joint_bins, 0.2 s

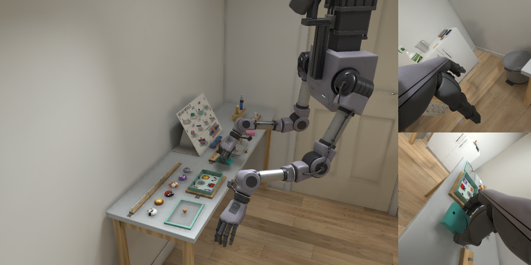R joints -2 3 99 28 -59 -63, 476 -231 60, 28 -14 -95, 61 79 6, 53, tips 15 10 124, 23 77 125, 5 78 125, -12 42 56, -28 39 51. L joints 22 10 69 -15 -62 44, 591 425 118, 2 0 -100, -74 -67 -1, 96, tips 15 12 123, 26 -105 124, 5 -106 125, -16 -106 122, -40 -102 103. Torso joints 648. Base. Camera 812 1446 1048, -10 -90 -43, -99 12 -2

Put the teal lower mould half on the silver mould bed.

108 140 154 114 143 180 101 128 128 128 128 128 128 128 128 128 128 128 128 128 128 128 128 128 128 128 128 128 255 128 128 128 128 128 128 128 128 128 128 128 128 128 128 128 128 128 128 128
